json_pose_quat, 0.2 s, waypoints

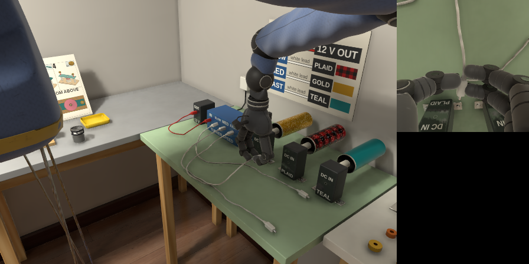R 691 -139 66, -1 0 -100, 19 98 0, 3, tips 0 -14 158, 15 11 160, -15 14 160. Base. Camera 54 -701 586, 54 71 -45, 79 -61 -2
{"arm": {"position": [0.691, -0.139, 0.066], "rotation": [0.004, -0.097, -0.995, 0.001], "gripper": 0.003, "thumb": [0.000, -0.014, 0.158], "index": [0.015, 0.011, 0.160], "middle": [-0.015, 0.014, 0.160]}, "base": [0.000, 0.000, 0.000]}

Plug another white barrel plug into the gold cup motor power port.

{"arm": {"position": [0.702, -0.091, 0.060], "rotation": [-0.002, -0.001, -1.000, -0.001], "gripper": 0.000, "thumb": [0.000, 0.001, 0.149], "index": [0.015, -0.004, 0.152], "middle": [-0.015, -0.001, 0.152]}}
